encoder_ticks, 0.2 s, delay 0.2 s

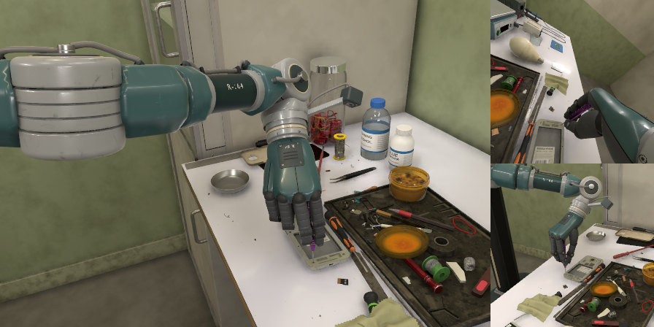R joints 89 34 -104 65 65 -108 144, 617 -333 59, 5 -15 -99, -38 -92 12, 0, tips 17 41 124, 25 55 127, 6 51 124, -10 41 61, -21 40 56. Torso joints 587. Camera 398 -757 447, 26 83 -49, 94 -33 -8
3057,2435,859,2787,2784,815,3681,0,17,41,124,25,55,127,6,51,124,-10,41,61,-21,40,56,587

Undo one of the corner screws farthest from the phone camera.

3055,2437,867,2779,2790,825,3673,0,16,43,123,23,51,125,6,52,124,-10,41,61,-21,40,56,587
